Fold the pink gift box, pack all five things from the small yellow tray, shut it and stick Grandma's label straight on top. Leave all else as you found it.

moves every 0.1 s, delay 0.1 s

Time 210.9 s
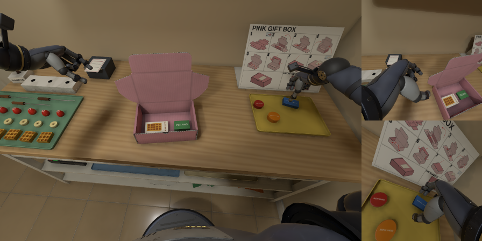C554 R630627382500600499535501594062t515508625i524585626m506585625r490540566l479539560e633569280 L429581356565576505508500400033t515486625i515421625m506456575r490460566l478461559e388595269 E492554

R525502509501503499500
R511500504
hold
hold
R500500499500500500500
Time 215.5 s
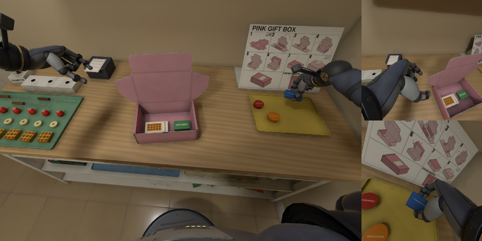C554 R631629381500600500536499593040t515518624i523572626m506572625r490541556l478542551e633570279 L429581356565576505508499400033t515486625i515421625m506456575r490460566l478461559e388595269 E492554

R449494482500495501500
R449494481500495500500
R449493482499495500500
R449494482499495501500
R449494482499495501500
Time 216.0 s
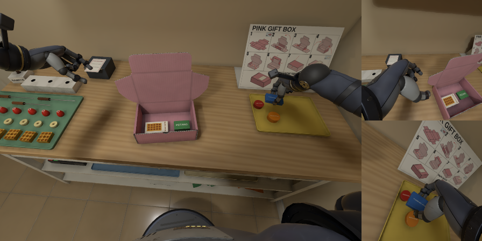C554 R603625371500600500527500596040t515518624i523572626m506572625r490543556l478542551e634568277 L429581356565576505508499400033t515486625i515421625m506456575r490460566l478461559e388595269 E492554

R449494482499495500500
R449494483500495500500
R449494482500495500500
R449494482500495500500e487512518
R449494484500495500500t500518497i500491498m500491497
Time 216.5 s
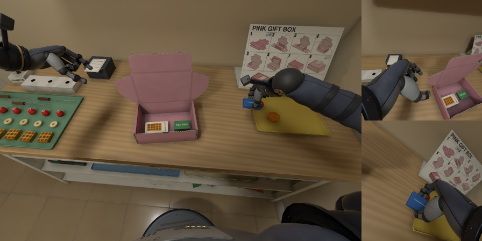C554 R575622362500600500518500598040t515518624i523572626m506572625r490543556l478542551e630574282 L429581356565576505508499400033t515486625i515421625m506456575r490460566l478461559e388595268 E492554

R448495486499494500500
R447497488499494500500
R447498491500495500500
R446498493500495501500e465517530
R446500495499494501500e462514530
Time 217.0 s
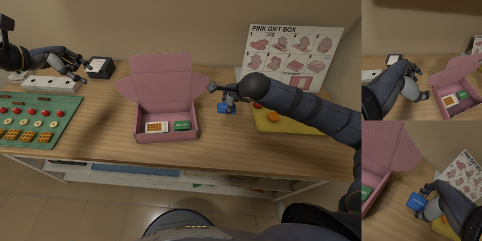C554 R547620355500600500508500600040t514517625i524572626m506572625r490543556l478542551e617584296 L429581356565576505508499400033t515486625i515421625m506456575r490460566l478461559e388596268 E492554

R446500496500494500500e459513528
R446500496500494500500e457512525
R446500496500494500500e455510523
R447500497500494500500e456508520
R455500497500495500500e461505515
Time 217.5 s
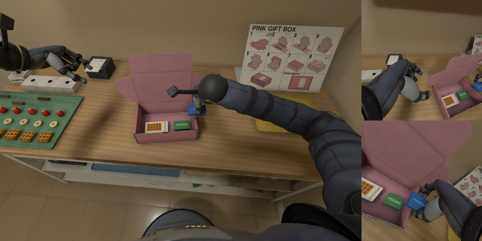C554 R517619352500600499497501600040t514517625i524572626m506572625r490543556l478542551e595590310 L429581356564576505508499400033t515486625i515421625m506456575r490460566l478461559e388595268 E492554

R465500498500496501500e470503510
R481500498
hold
R501500500501500500500t502519496i499492498
R501500500
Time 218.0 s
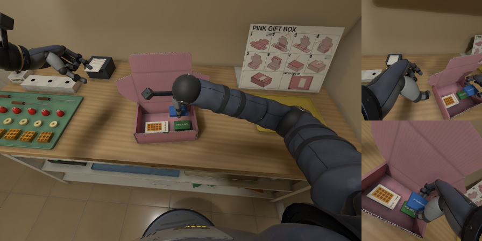C554 R502619351500600499492501600040t514517625i524572626m506572625r490543556l478542551e582592315 L429581356565576505508499400033t515486625i515421625m506456575r490460566l478461559e388595269 E492554

hold
R500502500
R500512500
R501524500
R501532500
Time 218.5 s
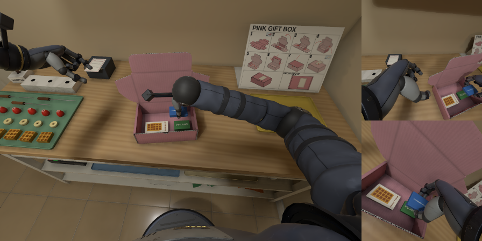C554 R502622351500600500492500600039t515518624i524572625m506572625r490543556l478542551e582593315 L429581356565576505508499400033t515486625i515421625m506456575r490460566l478461559e388595269 E492554

R500534500
R500530499
R500523499e502506495
R500518500
R500514500
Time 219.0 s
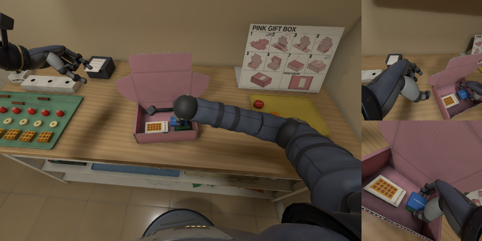C554 R502638351500600500492500600039t515518624i524572625m506572625r490543556l478542551e583599310 L429581356565576505508499400033t515486625i515421625m506456575r490460566l478461559e388595269 E492554

R500508499
hold
R500500500
hold
R500500500t502514498i499494499m500493498
Rt501505500i500498500m500498500
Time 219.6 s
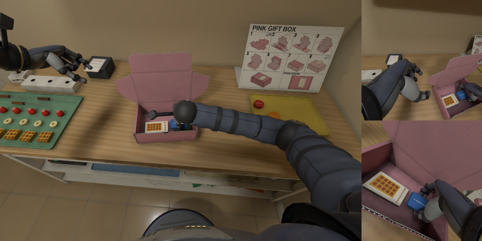C554 R502642351500600500492500600039t515518624i524572625m506572625r490543556l478542551e583600309 L429581356565576505508499400033t515486625i515421625m506456575r490460566l478461559e388595269 E492554

Rt500499500i500501500m500501500
Rt499498500i500502500m500502500
Rt499497500i500503500m500503500
Rt500496500i500504500m500504500
Rt500491500i500511500m500511500r500498504l500499501
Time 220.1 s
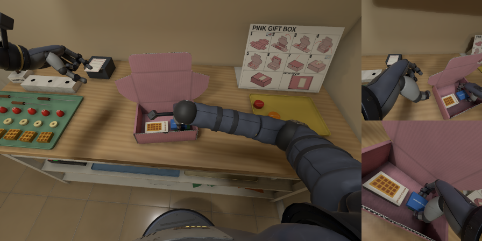C554 R502642351500600500492500600045t515515625i524575626m507574625r490543556l478542551e583600309 L429581356565576505508499400033t515486625i515421625m506456575r490460566l478461559e388595269 E492554

Rt500494500r500499504l501498505
Rt500497500r500498507l500499504
Rl500499503
Rr500500503l500500502
Rr500500502
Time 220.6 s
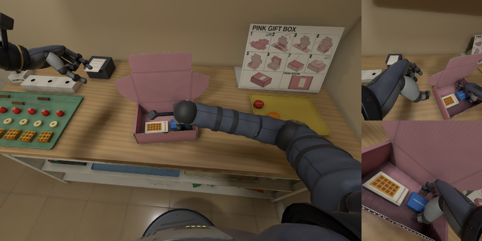C554 R502642351500600500492500600062t515508625i524585626m507585625r490541562l478540556e583600309 L429581356565576505508499400033t515486625i515421625m506456575r490460566l478461559e388595269 E492554

Rr500500502l500500502
hold
R500497500r500500502l500500502
R500483500
R500467500
R501456500l501499501
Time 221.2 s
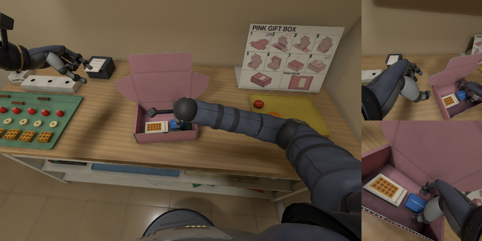C554 R502637351500600500492500600062t515508625i524585626m507585625r490541566l478540559e583599310 L429581356565576505508499400033t515486625i515421625m506456575r490460566l478461559e388595268 E492554

R506453500e502480512
R523464501e519481504
R541480503e536486492
R552493503e546489483
R554499503e548488478
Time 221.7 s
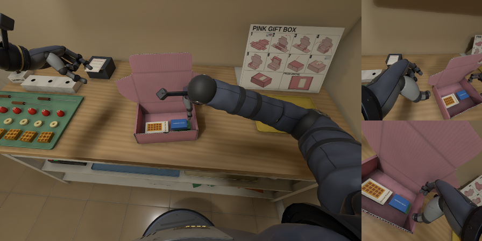C554 R514619352500600500492500600062t515508625i524585626m507585625r490541566l479539560e591591312 L429581356565576504508499400033t515486625i515421625m506456575r490460566l478461559e389596268 E492554

R553500503
R552500503
R553500504
R554501504
R554502505
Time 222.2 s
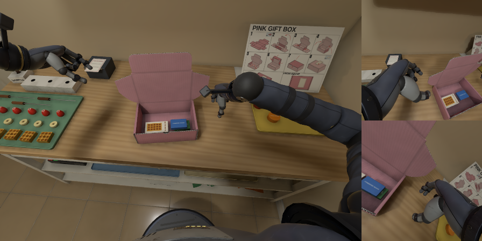C554 R543619354500600500492500600062t515508625i524585626m507585625r490541566l479539560e617583297 L429581356565576505508499400033t515486625i515421625m506456575r490460566l478461559e388595268 E492554

R553504505
R552505506
R552506507
R553507507
R553508507
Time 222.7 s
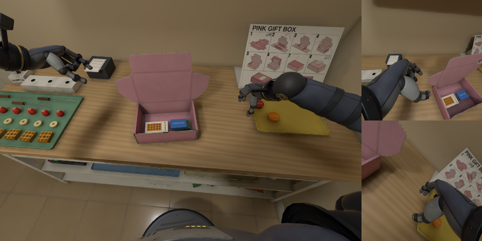C554 R572622357500600500491500600062t515508625i524585626m507585625r490541566l479539560e633571279 L429581356565576505508499400033t515486625i515421625m506456575r490460566l478461559e388595269 E492554

R552508508
R552508508
R552508507
R550508507
R543506506
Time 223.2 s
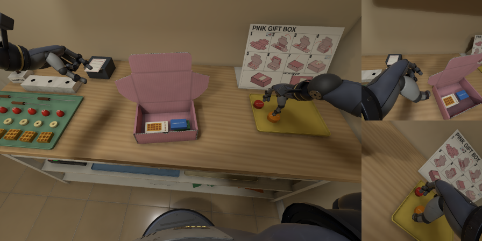C554 R600626361500600500491500600062t515508625i524585626m507585625r490541566l479539560e638560268 L429581356565576505508499400033t515486625i515421625m506456575r490460566l478461559e388595268 E492554

R534505505
R519503503
hold
hold
hold
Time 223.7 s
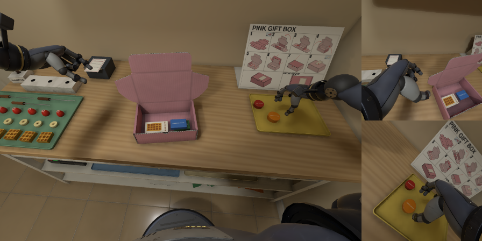C554 R612628363500600500492500600062t515508625i524585626m507585625r490541566l479539560e639558266 L429581356565576505508499400033t515486625i515421625m506456575r490460566l478461559e388595268 E492554

hold
hold
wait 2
R498514499t500493500i500507500m500507500
R498527499
R499532499
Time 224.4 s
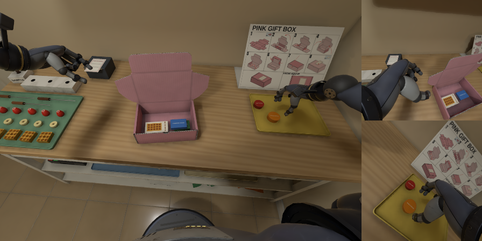C554 R612630363500600500492500600065t515507625i524587626m507587626r490541566l479539560e639559266 L429581356565576505508500400033t515486625i515421625m506456575r490460566l478461559e388595269 E492554

R499530499
R499526499
R500520499
R500512499e499501503
hold
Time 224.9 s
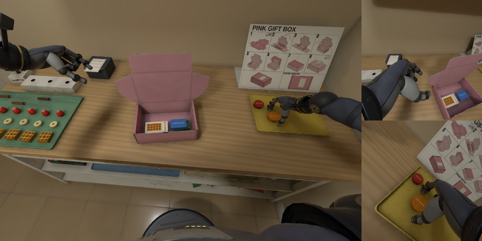C554 R611645362500600500492500600076t515501625i524592626m507592625r490541566l479539560e638565269 L429581356565576505508499400033t515486625i515421625m506456575r490460566l478461559e388595268 E492554

hold
hold
Rt500502500i500497500m500496500
Rt500503500i500496500m500495500
Rt500503500m500495500
Rt500503500i500496500m500495500
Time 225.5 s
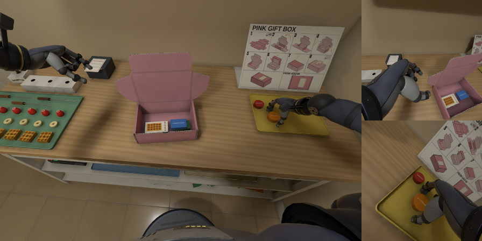C554 R611646362500600500492500600072t515502625i524590626m507589625r490541566l479539560e637564269 L429581356565576505508499400033t515486625i515421625m506456575r490460566l478461559e388595269 E492554

Rt500503500i500496500m500495500
Rt500503500i500496500m500495500
Rt500503500i500496500m500495500
Rt500503500i500496500m500495500
Rt500503500i500496500m500495500
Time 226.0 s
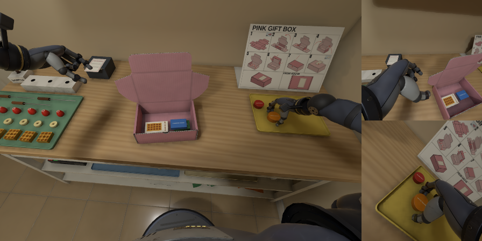C554 R611646362500600500492500600061t515507625i524584626m507582626r490541566l479539560e637564269 L429581356565576505508499400033t515486625i515421625m506456575r490460566l478461559e388595269 E492554

Rt500504500i500495500m500495500
Ri500495500m500495500
Rt500504500i500495500m500495500
Rt500504500i500494500m500494500
Rt500499500i500494500m500500499
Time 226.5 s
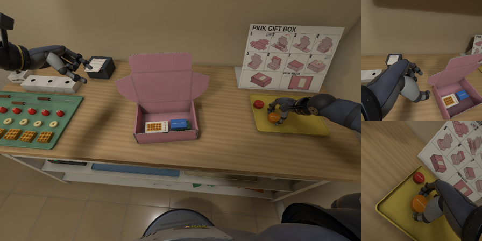C554 R611646362500600500492500600050t515511625i524577626m507575626r490541566l479539560e637564269 L429581356565576505508499400033t515486625i515421625m506456575r490460566l478461559e388595269 E492554

Ri500494500
Rt500502499i500499499m500498499
Rt500510499i499497499m500494499r500500499l500500499
Rt501517498i499495498m500491498r500500497l500500497
Rt501520498i499492499m499491498l501500497
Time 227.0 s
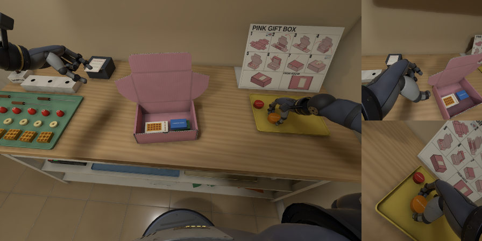C554 R611646362500600500492500600047t515510624i524572625m507573625r490541566l479539560e637564269 L429581356565576505508499400033t515486625i515421625m506456575r490460566l478461559e388595269 E492554

Rr500500497
Ri499491499m500490498r500500497l501501497
hold
Rr500500497l500500498
R500497500i499491498r500500497l500500498
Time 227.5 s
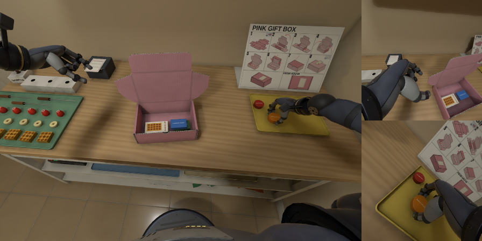C554 R611646362500600500492500600045t515512624i524572626m506572625r490540561l479540555e638564269 L429581356565576505508499400033t515486625i515421625m506456575r490460566l478461559e388595269 E492554

R500484500
R498468500m499490497r500501497l500501498
R489460498
R476461497
R463472495r499501499l500501499
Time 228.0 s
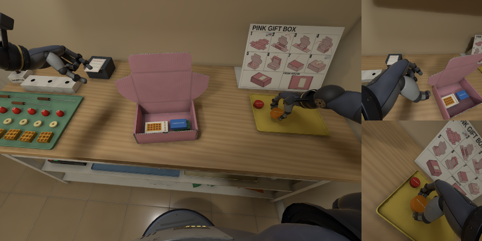C554 R609635362500600500492500600045t515512624i524572626m506572626r491541557l479540552e639560267 L429581356565576505508499400033t515486625i515421625m506456575r490460566l478461559e388595268 E492554

R453483494
R448490493
R448490493r500501499
R448490492
R448490493
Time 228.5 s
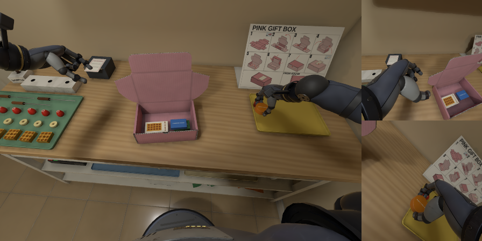C554 R585625359500600500492500600045t515512624i524572626m506572626r490542556l478541551e637564272 L429581356565576504508499400033t515486625i515421625m506456575r490460566l478461559e388595268 E492554

R447491493
R447492493
R448493494
R448495494e469522535
R447497495e466521535
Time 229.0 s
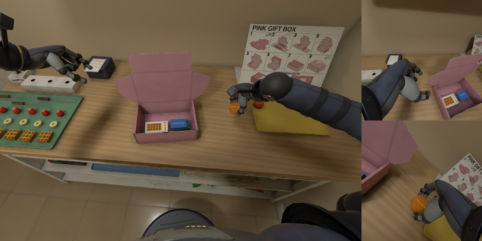C554 R556620355500600500492500600045t515512624i524572626m506572626r490543556l478541551e627577286 L429581356565576505508499400033t515486625i515421625m506456575r490460566l478461559e388595268 E492554

R446498496e461521535
R446500496e458520533
R447500496e455517530
R447500496e453514527
R447500496e451512525
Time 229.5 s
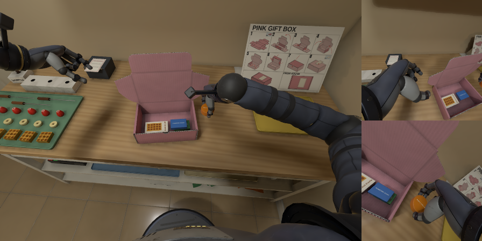C554 R527619353500600500492500600045t515512624i524572626m506572626r490543556l478541551e606588305 L429581356565576505508499400033t515486625i515421625m506456575r490460566l478461559e388595268 E492554

R447500496e450509522
R447500496e449507519
R447499496e449504515
R449500496e451502512
R457500497m500489496
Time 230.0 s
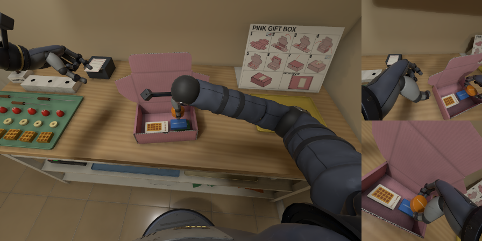C554 R498620351500600500492501600045t515512624i524572626m506572626r490543556l478541551e578592316 L429581356565576504508499400033t515486625i515421625m506456575r490460566l478461559e388595268 E492554

R467500497
R482499498
R494499499
R500500500
hold
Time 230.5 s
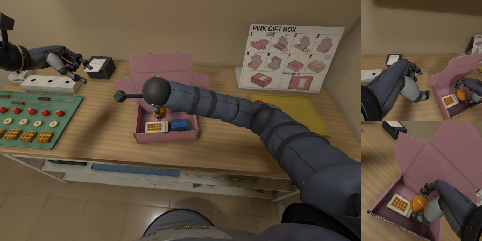C554 R484620350500600500492500600045t515512624i524571625m506572625r490543556l478541551e564592318 L429581356565576505508499400033t515486625i515421625m506456575r490460566l478461559e388595268 E492554

hold
hold
R500511500
R501524500
R501532500
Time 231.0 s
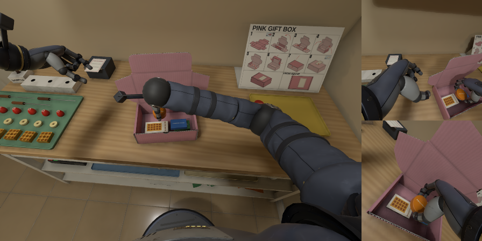C554 R484622350500600500492500600045t515512624i524571625m506572625r490543556l478541551e564593318 L429581356565576505508499400033t515486625i515421625m506456575r490460566l478461559e388595269 E492554

R500534499
R500529499e503509494
R500523500
R500517500
R500514499
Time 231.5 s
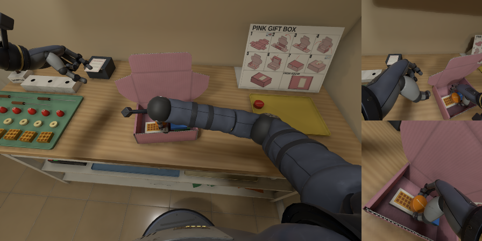C554 R484637350500600500492500600045t515512624i524571625m506572625r490543556l478541551e566599314 L429581356565576505508499400033t515486625i515421625m506456575r490460566l478461559e388595269 E492554

R500507500
hold
R500500500
hold
Rt500514499i499494499m500492498
Rt500505500i500498500m500497500
Rt500499500i500501500m500501500
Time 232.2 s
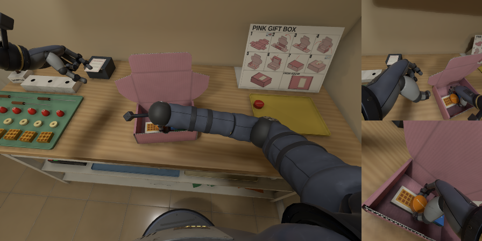C554 R484641350500600500492500600045t515511625i524571625m506572625r490543556l478541551e566601313 L429581356565576505508499400033t515486625i515421625m506456575r490460566l478461559e388595269 E492554

Rt500498500i500502500m500502500
Rt500497500i500503500m500503500
Rt500496500i500504500m500504500
Rt500491500i500515500m500515500r500500503l500500503
Rt500494500r500499504l500499503
Rt500499500r500498507l501498506
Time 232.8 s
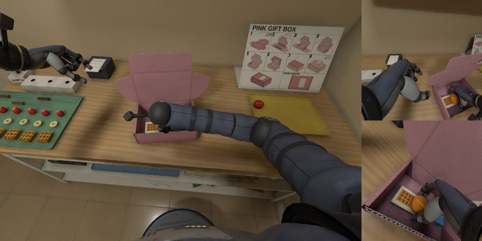C554 R484641350500600500492500600059t515505625i524579626m506579626r490542557l478541552e566601313 L429581356565576505508499400033t515486625i515421625m506456575r490460566l478461559e388595269 E492554

Rr500499504l500499503
Rt500503500r500501503l500500503
Rr500500502l500500502
hold
hold
R500497499r500500502l500500501
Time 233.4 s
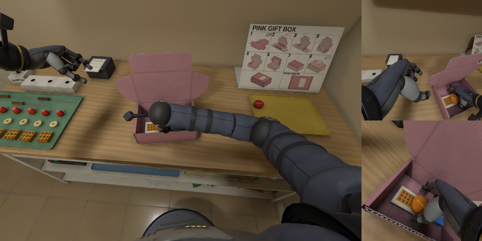C554 R484641350500600500492500600069t515505625i524588626m506589625r490541564l478540558e566601313 L429581356565576505508499400033t515486625i515421625m506456575r490460566l478461559e388595269 E492554

R500483500r500500502
R500467500r500499501
R502456500e498482512
R507453500e502480512
R525466502500501500500e518486506
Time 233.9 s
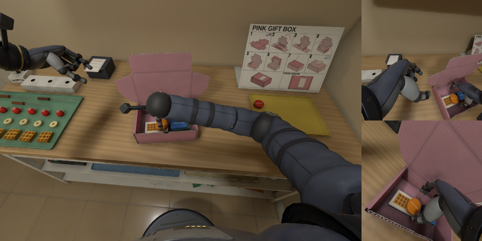C554 R484629350500600500492500600069t515505625i524588626m506589625r490540566l478540559e566596316 L429581356565576505508499400033t515486625i515421625m506456575r490460566l478461559e388595269 E492554

R543482503499502500500e536493498
R552494504499503500500e546496492
R554499504
R554500504500502499500
R553500504500503499500
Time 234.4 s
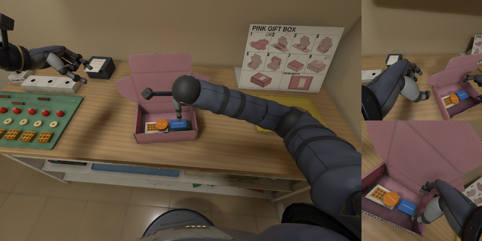C554 R505619351499600500495500600069t515505625i524588626m506589625r490540566l478540559e584592314 L429581356565576505508499400033t515486625i515421625m506456575r490460566l478461559e388596268 E492554

R553501503
R553500503500502500500e548487476
R554500504500502500500e546483474
R554500505500503500500e543482471
R553501507500503500500
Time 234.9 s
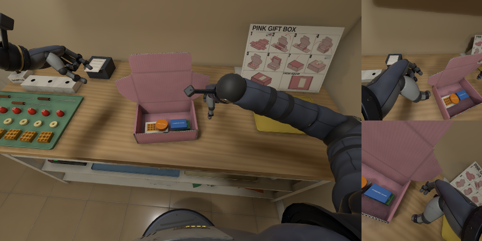C554 R534619353500600500499500600069t515505625i524588626m506589625r490540566l478540559e610586302 L429581356565576504508499400033t515486625i515421625m506456575r490460566l478461559e388595268 E492554

R552502510500503500500
R551504514499503500500
R549506519500504500500
R547507524500505500500
R546508526500505500500
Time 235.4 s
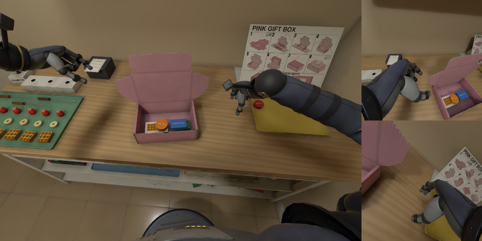C554 R562621360500600500505500600069t515505625i524588626m506589625r490540566l478540559e627577287 L429581356565576505508500400033t515486625i515421625m506456575r490460566l478461559e388596269 E492554

R545508527500504500500
R545509527500504500500
R545509527501505500500
R543509527501505499500e500497502
R537507523500504499500
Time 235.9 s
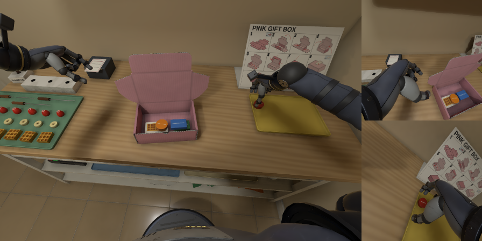C554 R587626374499600499514501599069t515505625i524588626m506589625r490540566l478540559e630574283 L429581356565576505508500400033t515486625i515421625m506456575r490460566l478461559e388596268 E492554

R529505518501503500500
R516503509
hold
hold
hold
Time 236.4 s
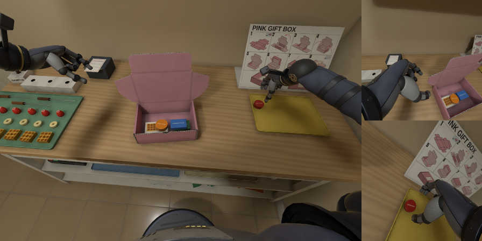C554 R600628382499600500518500598069t515505625i524588626m506589625r490540566l478540559e629574284 L429581356565576505508499400033t515486625i515421625m506456575r490460566l478461559e388595268 E492554

hold
hold
R500514500t500502500i500498500m500497500
R500527501t500503500i500499500m500498500
R499532501t500502500i500498500m500498500
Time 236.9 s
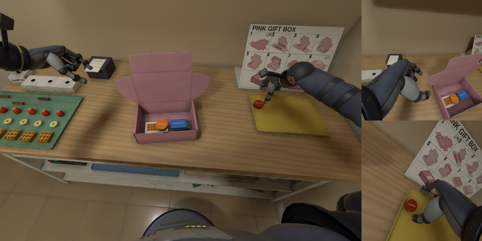C554 R600632382500600500518500598067t515506625i524588626m506588625r490540566l478540559e629575285 L429581356565576505508500400033t515486625i515421625m506456575r490460566l478461559e388595269 E492554

R499529501t500504500m500498500
R500526500t500510500i499495500m500494499r500501498l501500498
R500521499t500502500i500499500m500498500r500501500l501500500
R500511499t500497500i500501500m500502500r500500501
hold
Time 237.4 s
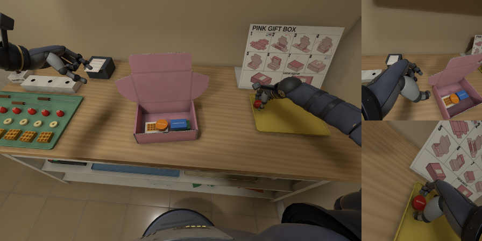C554 R600646382500600500518500598057t515512625i524584626m506583625r490541565l479540558e626580285 L429581356565576505508499400033t515486625i515421625m506456575r490460566l478461559e388595268 E492554

R500500500
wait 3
Rt500504500i500496500m500495500
hold
Ri500496500m500495500
Rt500503500i500495500m500495500
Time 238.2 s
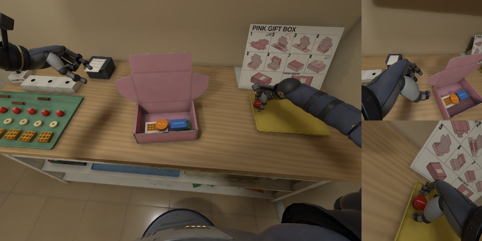C554 R600646382500600500518500598058t515510625i524583626m506583625r490540566l479540559e626581285 L429581356565576505508499400033t515486625i515421625m506456575r490460566l478461559e388595268 E492554

Rt500504500m500495500
Ri500495500m500495500
Rt500504500i500495500m500495500
Rt500504500i500494500m500495500
Rt500504500i500494500m500495500
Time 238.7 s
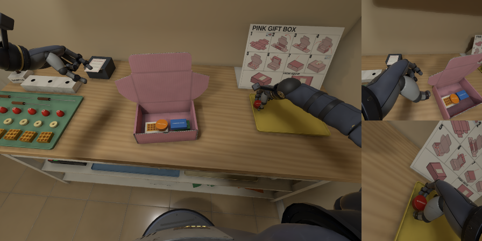C554 R600646382500600500518500598046t515515625i524577626m506576625r490540566l479540559e626581285 L429581356565576505508499400033t515486625i515421625m506456575r490460566l478461559e388595268 E492554

Rt500505500i500494500m500498500
Rt499500500i500497500m500501500
Rt500507499i500497499m500497499r500500499
Rt501514497i499494498m500493498r500500497l500500498
Rt502519496i499491498m500491497
